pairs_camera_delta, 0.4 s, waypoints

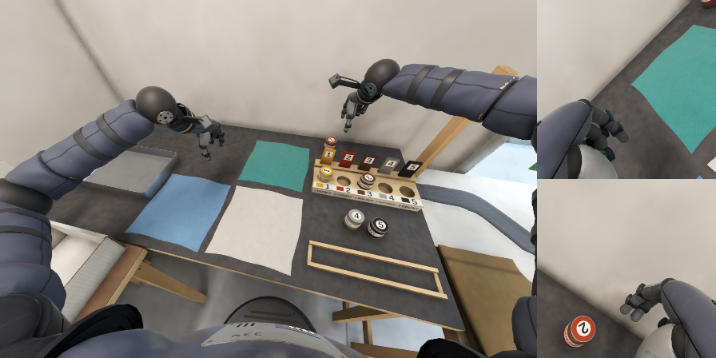R 280 -207 645, 1 61 79, 23 -77 60, 64, tips 15 8 125, 24 86 125, 6 86 125, -10 40 66, -21 39 59. L -171 -93 573, 0 64 77, -40 70 -59, 34, tips 15 -13 125, 15 -81 125, 6 -44 74, -10 -40 66, -22 -39 59. Base. Head 5 50. Camera 1392, 0 -64 -77

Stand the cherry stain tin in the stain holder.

R: position x=-12 y=+5 z=+68 rotation rx=+0.4 ry=+0.2 rz=+0.0 grip=+1 thumb thumb_x=+0 thumb_y=+0 thumb_z=+0 index index_x=+0 index_y=+0 index_z=+0 middle middle_x=+0 middle_y=+0 middle_z=+0 ring ring_x=+0 ring_y=+0 ring_z=-1 little little_x=+0 little_y=+0 little_z=+0 | L: position x=+0 y=+0 z=+0 grip=+1 thumb thumb_x=+0 thumb_y=+0 thumb_z=+0 index index_x=+0 index_y=+0 index_z=+0 middle middle_x=+0 middle_y=+0 middle_z=+0 ring ring_x=+0 ring_y=+0 ring_z=+0 little little_x=+0 little_y=+0 little_z=+0 | base forward=+0 left=+0 turn_left=+0.0 | head pan=+0.1 tilt=+0.0
